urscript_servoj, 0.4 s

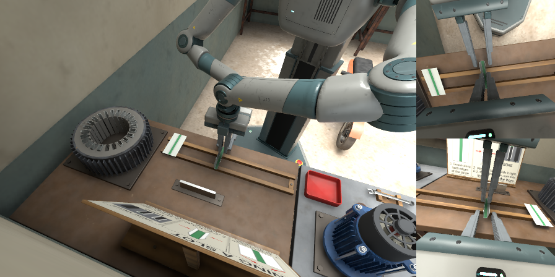R joints 32 33 -93 118 -35 -66 -95, 505 -21 26, 83 36 -42, 40 -92 0, 35. L joints 83 13 -112 97 80 -68 111, 542 0 62, 0 0 -100, -40 92 0, 8. Torso joints 784. Base. Camera 919 258 670, -48 -42 -77, -68 73 2
servoj([0.5552, 0.5746, -1.6220, 2.0569, -0.6109, -1.1550, -1.6588]) # right
rq_move(185) # right
servoj([1.4465, 0.2295, -1.9485, 1.6865, 1.3909, -1.1887, 1.9287]) # left
rq_move(240) # left
set_torso([0.784])
set_base([0.000, 0.000, 0.0000])

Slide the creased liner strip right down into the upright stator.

servoj([0.5636, 0.5635, -1.6168, 2.0312, -0.6013, -1.1406, -1.6536]) # right
rq_move(217) # right
servoj([1.4561, 0.2136, -1.9559, 1.6709, 1.4074, -1.1818, 1.9265]) # left
rq_move(255) # left
set_base([0.000, 0.000, 0.0003])
